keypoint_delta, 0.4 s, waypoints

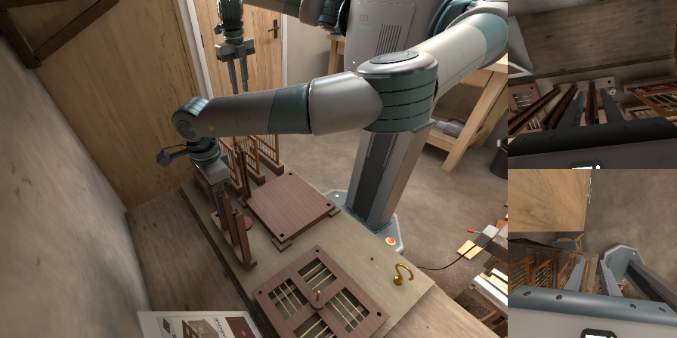R -84 355 879, 0 100 0, 83 1 55, 32. L -136 479 418, 0 100 0, -54 0 84, 40. Base. Camera 623, -6 65 76, 100 9 0

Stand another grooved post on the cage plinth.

R500500500 L499500500522500466478500533 B500500500
